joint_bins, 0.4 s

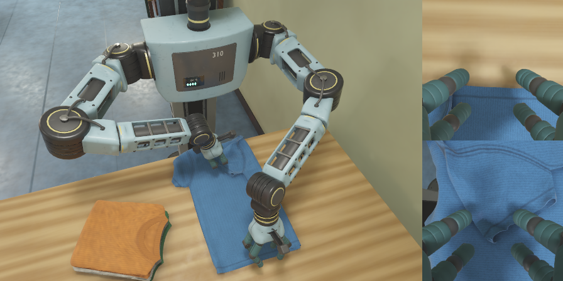R joints 96 35 -112 131 -92 52 -86, 282 -3 866, -13 35 -93, 99 0 -13, 36, tips 19 -26 131, 19 26 131, -19 26 131, -19 -26 131. L joints 93 9 -109 68 -106 61 -22, 627 20 873, 44 0 -90, 0 -100 0, 41, tips 19 28 131, 19 -29 131, -19 -29 131, -19 29 131. Torso joints 661. Base. Camera 711 -173 1567, -57 19 -80, 30 95 1

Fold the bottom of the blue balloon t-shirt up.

135 125 137 123 152 146 121 91 128 127 128 128 128 128 128 129 128 128 127 128 135 126 131 130 130 135 129 94 128 128 128 128 128 128 128 128 128 128 128 128 128 128 128 128
